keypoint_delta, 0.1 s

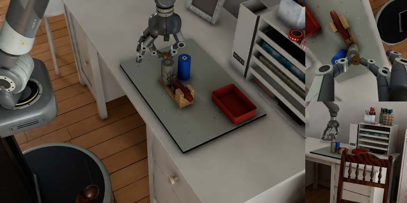R 28 876 1057, 0 100 0, -100 0 1, 19, tips 0 -23 174, 30 94 176, 0 19 177, -30 95 176. Base. Camera 1051, -1 73 68, 100 2 0

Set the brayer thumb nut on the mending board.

R483499490485500496515500505t500529486i500500500m500457476r500500500 B500500500
